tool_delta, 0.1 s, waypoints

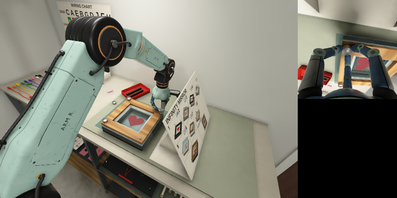R 74 509 574, 0 100 -1, -76 -1 -65, 24, tips 0 -22 146, 18 10 146, -14 9 147. Base. Camera 1445, 2 61 79, 100 -3 0

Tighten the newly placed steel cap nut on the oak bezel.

R501500500500500516483t500507498i491495496m508494495 B500500500
